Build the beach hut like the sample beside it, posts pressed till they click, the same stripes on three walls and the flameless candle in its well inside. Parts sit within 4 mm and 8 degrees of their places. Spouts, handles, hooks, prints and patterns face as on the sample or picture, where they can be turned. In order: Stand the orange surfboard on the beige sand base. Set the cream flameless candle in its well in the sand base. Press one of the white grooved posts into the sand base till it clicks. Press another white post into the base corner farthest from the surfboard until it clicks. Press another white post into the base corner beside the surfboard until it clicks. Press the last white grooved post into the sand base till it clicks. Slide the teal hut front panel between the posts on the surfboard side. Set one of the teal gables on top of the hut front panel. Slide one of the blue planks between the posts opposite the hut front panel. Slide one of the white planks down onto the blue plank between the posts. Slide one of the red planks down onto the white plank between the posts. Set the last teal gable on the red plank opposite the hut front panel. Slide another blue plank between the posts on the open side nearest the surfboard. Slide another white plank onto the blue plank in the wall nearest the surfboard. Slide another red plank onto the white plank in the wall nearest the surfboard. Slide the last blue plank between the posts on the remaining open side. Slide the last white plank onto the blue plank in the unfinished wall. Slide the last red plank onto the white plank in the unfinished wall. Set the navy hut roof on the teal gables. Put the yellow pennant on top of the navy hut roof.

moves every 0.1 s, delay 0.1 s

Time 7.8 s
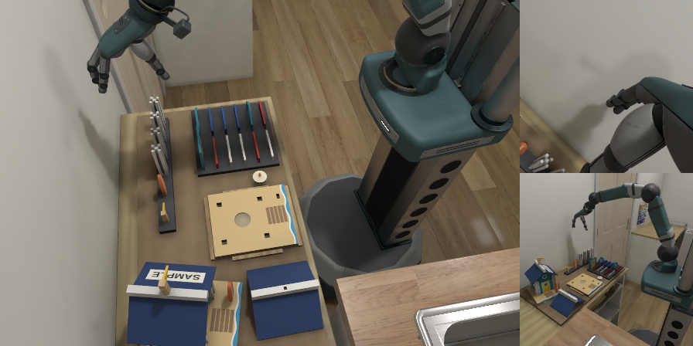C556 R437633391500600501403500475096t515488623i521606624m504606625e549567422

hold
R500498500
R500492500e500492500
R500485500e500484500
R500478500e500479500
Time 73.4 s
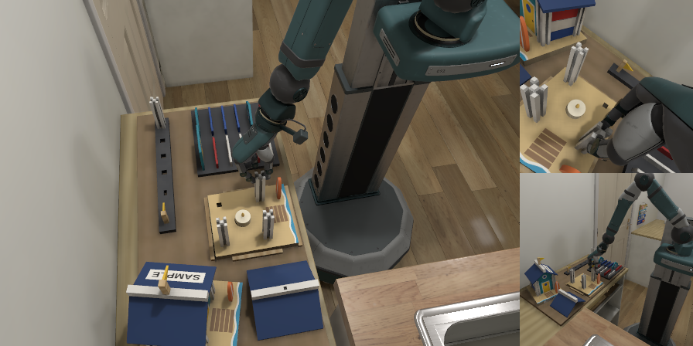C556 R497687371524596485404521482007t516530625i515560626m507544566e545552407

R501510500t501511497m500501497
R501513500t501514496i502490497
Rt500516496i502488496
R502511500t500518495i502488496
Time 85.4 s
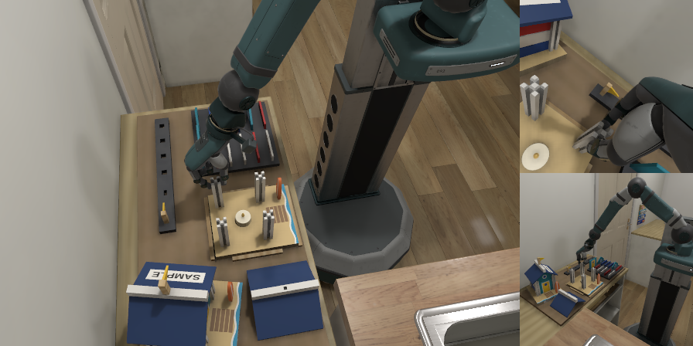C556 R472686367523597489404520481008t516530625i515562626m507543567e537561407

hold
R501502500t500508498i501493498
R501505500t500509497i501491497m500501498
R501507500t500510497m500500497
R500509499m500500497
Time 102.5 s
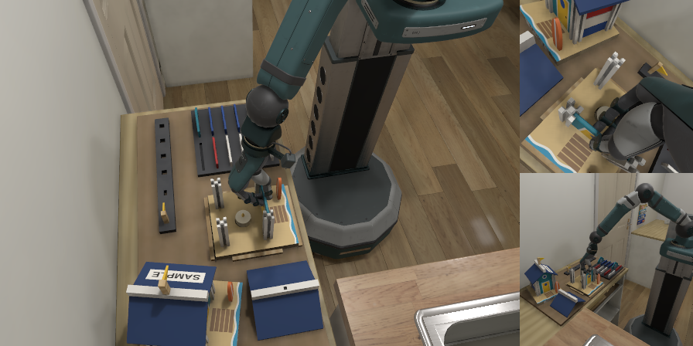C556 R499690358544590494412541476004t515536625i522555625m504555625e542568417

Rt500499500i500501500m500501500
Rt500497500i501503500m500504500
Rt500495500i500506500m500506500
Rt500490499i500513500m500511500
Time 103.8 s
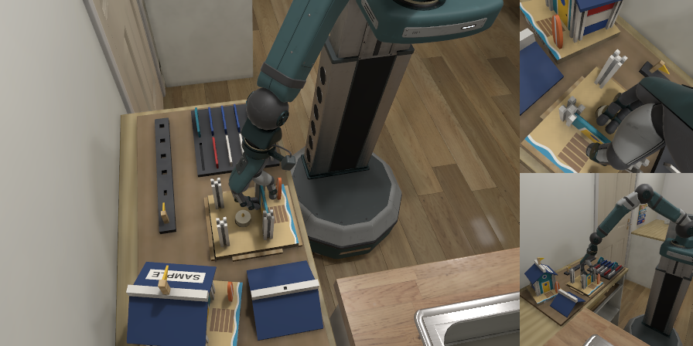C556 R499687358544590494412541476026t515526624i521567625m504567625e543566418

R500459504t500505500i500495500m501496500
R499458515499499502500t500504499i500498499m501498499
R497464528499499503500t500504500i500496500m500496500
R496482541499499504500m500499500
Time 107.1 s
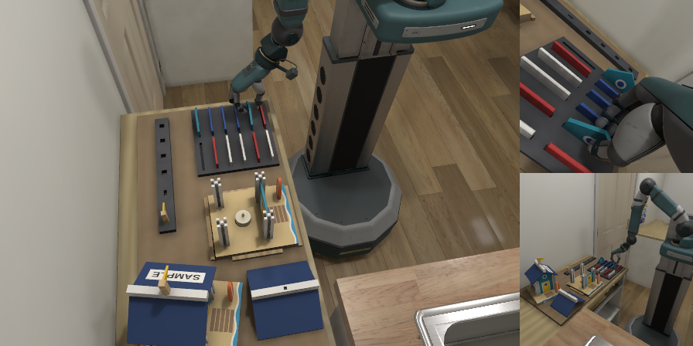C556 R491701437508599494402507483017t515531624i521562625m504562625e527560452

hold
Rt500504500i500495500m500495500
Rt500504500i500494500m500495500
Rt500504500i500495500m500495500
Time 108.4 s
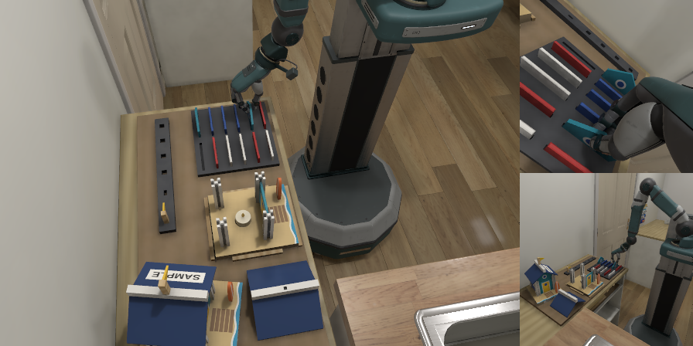C556 R491701437508599494402507483003t515536625i521554626m504554626e527560452

R500485500
R500476500
R500470497500500499500
R500466483499499497500
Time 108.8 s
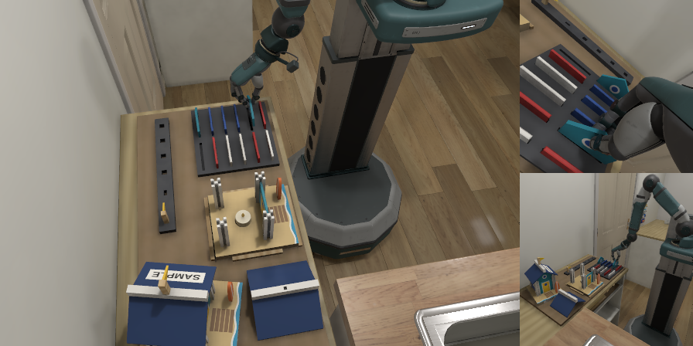C556 R491692437508599494402507483002t515536625i521554626m504554626e534552454

R500467468499497494500
R499472457499497491500
R499477451499497490500
R499480448499497490500
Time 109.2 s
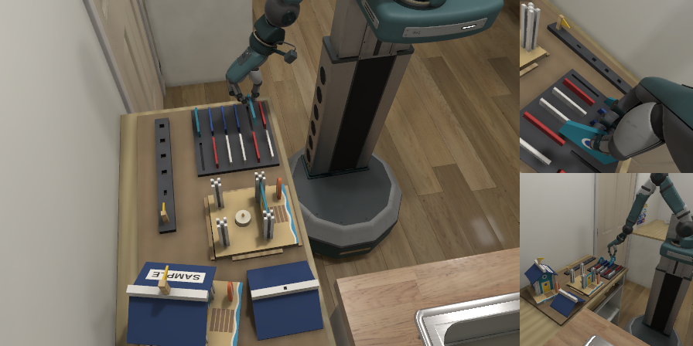C556 R491680421520598493404518479002t515536625i521554626m504554626e544545450

R500481447500498490500
R501482447500499491500
R501482448501499491500
R500482448502500491500
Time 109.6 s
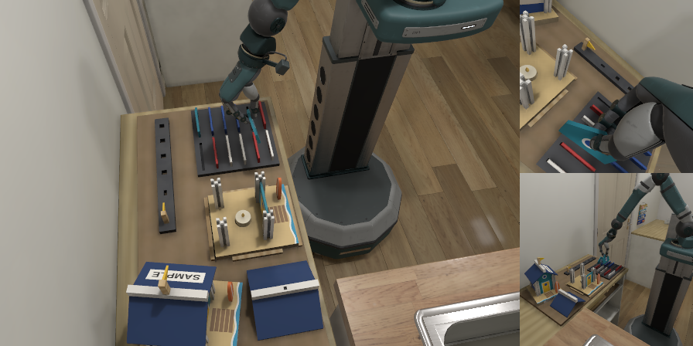C556 R491672399533594495408531477002t515536625i521554626m504554626e547545442

R500482447502500491500
R501485447503500492500
R501488447503501492500
R501496449504502492500
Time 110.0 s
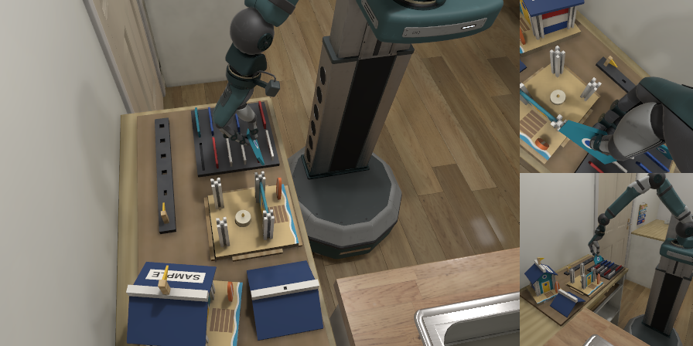C556 R491665377545589498412544479002t515536625i521554626m504554626e546551432

R501504454504502493500
R501511461503502495500
R500514469502502496500
R500512479502501498500
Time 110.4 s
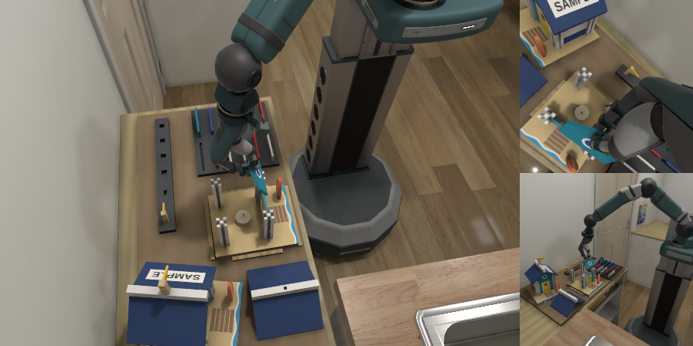C556 R492668360553585502416552484002t515536625i521554626m504554626e542564421

R500509487501500499500
R500505494
R501502499500501500500
hold
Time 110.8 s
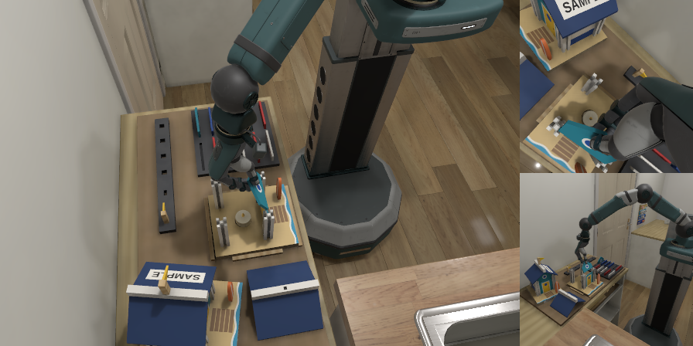C556 R492671357554584502417554485002t515536625i521554626m504554626e541568418

hold
R497502500501501499500
R495505499502502498500
R498506499
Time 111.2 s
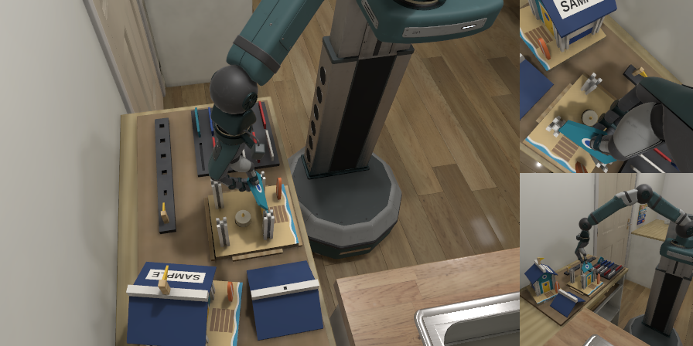C556 R491672357555583502417555487002t515536625i521554626m504554626e540570418

R501506500
R503504501500499500500
R503504501
R503504500
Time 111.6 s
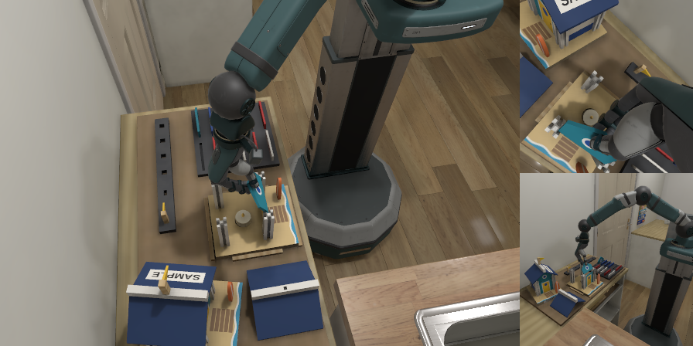C556 R492674357556583503418555487002t515536625i521554626m504554626e540570417

R503503500
R504501501
R505499502
R507498501500499500500
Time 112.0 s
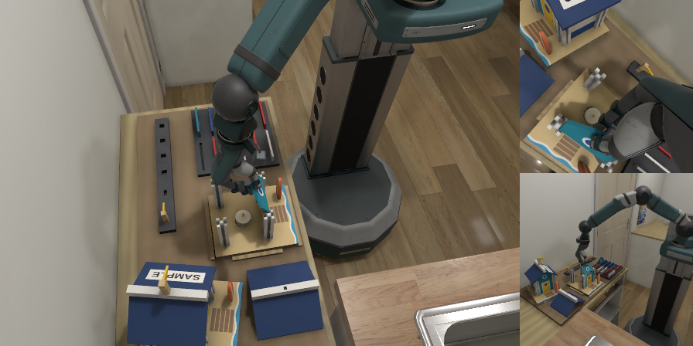C556 R493675357556583503418555487003t515536625i521554626m504554626e541569417

R508498501
R504500501
R499501500
hold
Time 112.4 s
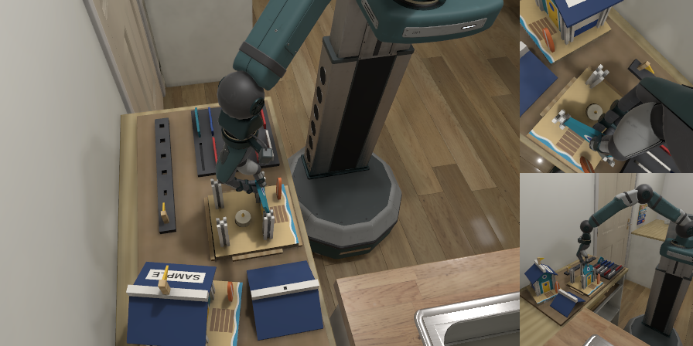C556 R495674357555583503418555487003t515536625i521553626m504554626e541568418

R499501500
hold
Rt502506498i500498499m500498499
hold
R505500501
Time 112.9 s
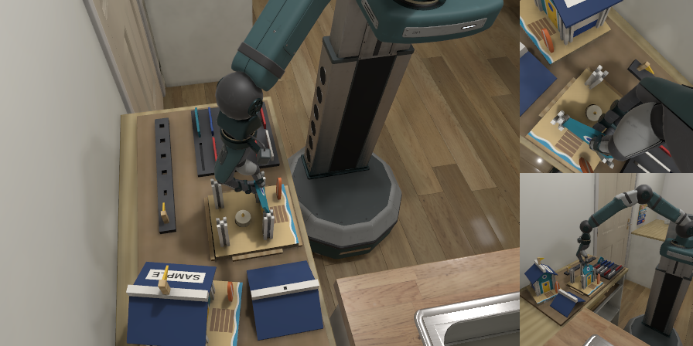C556 R494674357555583503418555487003t515536625i521553626m504554626e541569418

R510500501500499500500
R511500502
R509501501500499500500
R506503501
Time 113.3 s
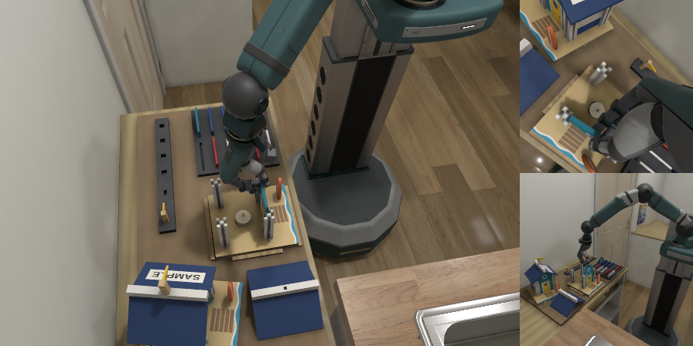C556 R497674358555583504418555485005t516534625i521554626m504556626e543566418

R504505501
R503506501501500499500
R502505500t500506499i500498500m500497499
Rt500502500i500499500m500499500
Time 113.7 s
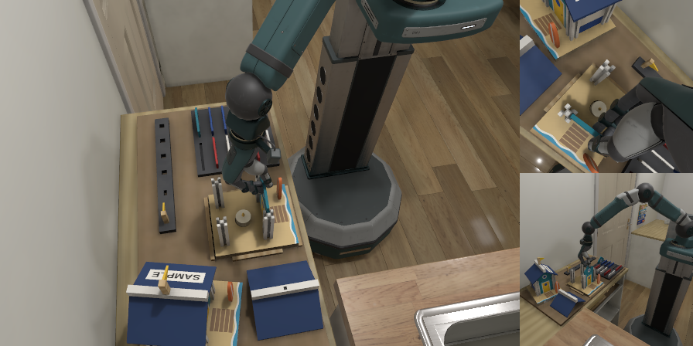C556 R498676358555583504418555485007t516534625i521554626m504556626e543567417

Rt500499500i500501500m500501500
Rt500498500i500504500m500504500
Rt500496499i500507500m500506500
Rt500492498i500516500m500513499
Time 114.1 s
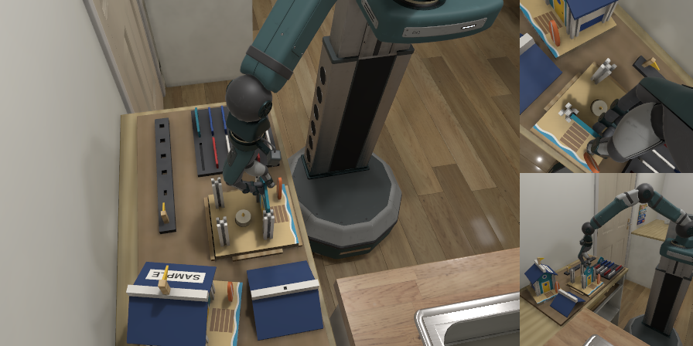C556 R498676358556583505418556485011t516530626i521555626m504558626e543567417

Ri500515499m500509499
Rt500498499i500507499m500505499
hold
Ri500498500
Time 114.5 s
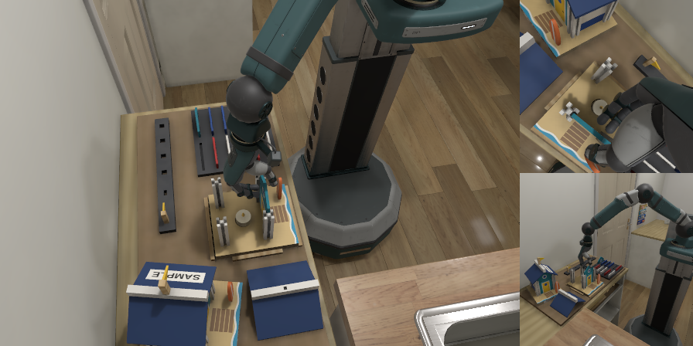C556 R499676358556583505418556485029t516525624i521569625m504567625e543567417

Ri500498500
hold
hold
R500492500
R500482501
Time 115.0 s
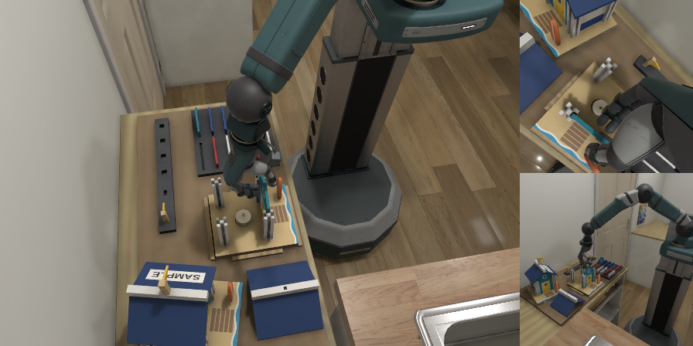C556 R498675358556583505418556485026t516526624i521567625m504567625e543567417

R499470505499500501500
R498464512t499503500i500497500m500496500
R495475527497499503500
R492493541496498506500t499503500i500496500m500496500
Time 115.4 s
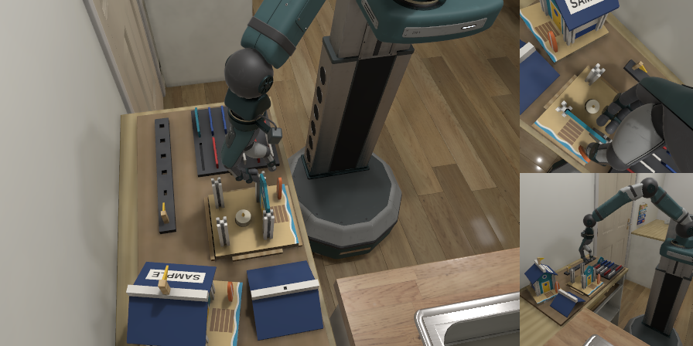C556 R497663364553585503417553484022t515528624i521565625m504564625e546557424

R491510548495498507500t500503500i500496500m500497500
R491521548496499507500t500503500
R491525547496499507500
R490526547497499508500
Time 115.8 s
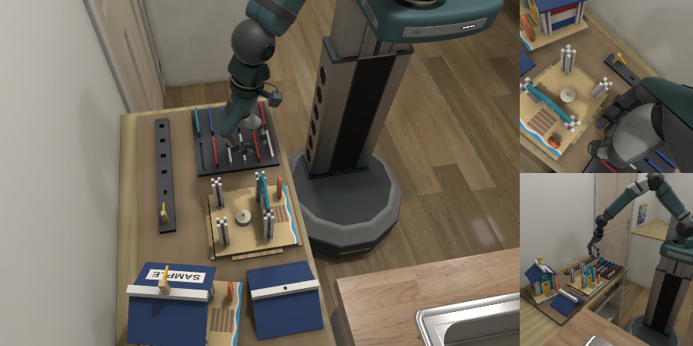C556 R493671383544590498412543479015t515531624i521561625m504562625e546551434

R490525548497500509500t500501500
R490525548498501509500t500502500i500499500m500499500
R490525548498501509500
R490526548499501509500t500499500i500501500m500501500
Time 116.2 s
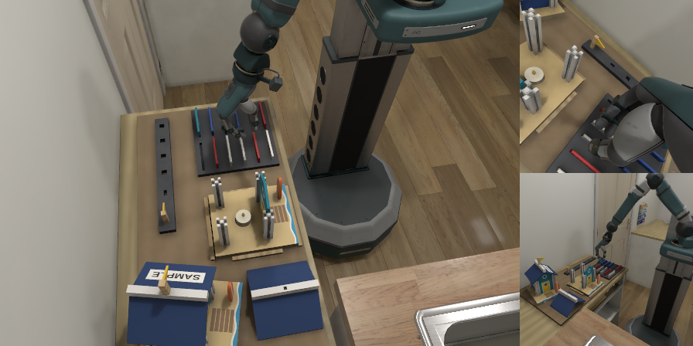C556 R489681403532595494407530478013t515533624i521560625m504561625e541550441

R490526549500501509500t500502500i500498500m500499500
R491526548500502509500t500500501i500501500m500500501
R492526544501502508500
R492526539501502508500t500499500
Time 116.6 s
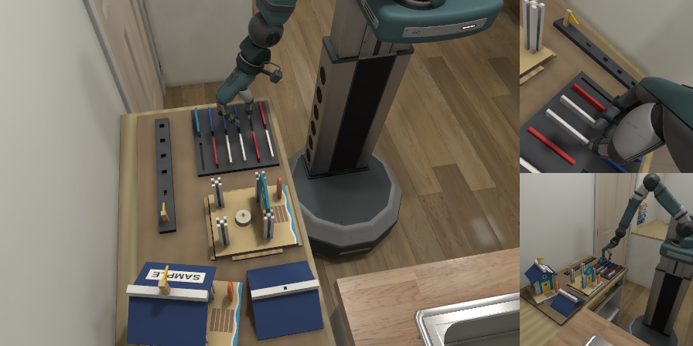C556 R485693422520598494404518481013t515533625i521561625m504561626e533555447

R493524533501502507500
R494520528501501506500m500500499
R496515521501501504500
R498510514501501502500
